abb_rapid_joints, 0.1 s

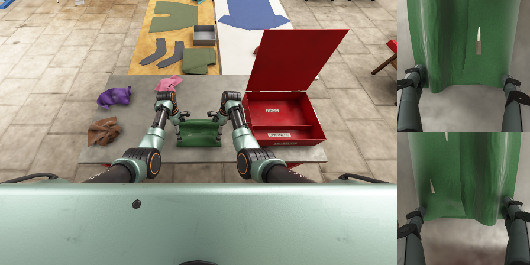R joints 26 -10 58 2 -93 5, 512 -101 889, -16 19 -97, 99 2 -16, 126, tips 0 -75 145, 12 74 147, -12 75 146. L joints 27 -10 57 2 -93 5, 512 101 890, -16 -19 -97, -99 2 16, 126, tips 0 75 146, 12 -74 147, -12 -74 146. Torso joints 896. Base. Head 0 63. Camera 117 0 1637, 45 0 -89, 0 -100 0
T_ROB_R: MoveAbsJ [26.5,-10.4,57.7,2.3,-92.8,5.3], vmax, fine, tool0;
T_ROB_R: g_MoveTo 126.1;
T_ROB_R: Set_thumb [0.0,-74.6,145.2];
T_ROB_R: Set_index [11.5,74.0,146.5];
T_ROB_R: Set_middle [-11.5,74.9,146.2];
T_ROB_L: MoveAbsJ [26.7,-10.4,57.4,2.3,-92.7,5.3], vmax, fine, tool0;
T_ROB_L: g_MoveTo 126.1;
T_ROB_L: Set_thumb [0.0,74.8,145.5];
T_ROB_L: Set_index [11.5,-74.1,146.7];
T_ROB_L: Set_middle [-11.5,-74.3,146.1];
Set_torso [896.3];
Set_base [0.0,0.0,0.0];
Set_head [0.0,63.1];

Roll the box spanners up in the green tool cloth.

T_ROB_R: MoveAbsJ [25.4,-10.3,59.1,2.8,-93.7,5.1], vmax, fine, tool0;
T_ROB_R: Set_thumb [0.0,-74.7,145.1];
T_ROB_R: Set_index [11.5,73.6,146.3];
T_ROB_R: Set_middle [-11.5,71.4,147.7];
T_ROB_L: MoveAbsJ [25.6,-10.3,58.9,2.8,-93.6,5.2], vmax, fine, tool0;
T_ROB_L: Set_thumb [0.0,74.7,145.6];
T_ROB_L: Set_index [11.5,-73.9,147.0];
T_ROB_L: Set_middle [-11.5,-71.0,148.1];
Set_base [0.1,0.0,0.0];
Set_head [-0.1,63.0];
